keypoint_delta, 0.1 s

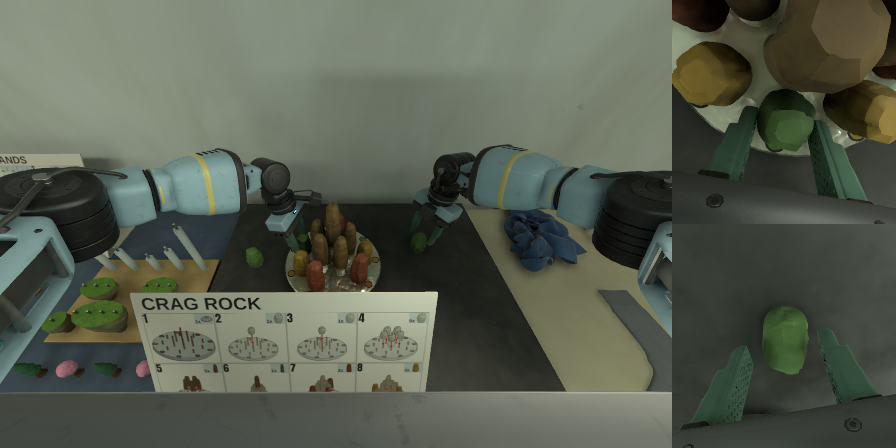R 248 512 457, -12 99 -7, 58 1 -81, 53. L -96 501 417, 23 97 -9, -31 -1 -95, 42. Base. Head 0 46. Camera 566, 0 72 70, 100 0 0

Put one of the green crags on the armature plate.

R498517498500499501500500501 L500506500503500509497500490 B500500500
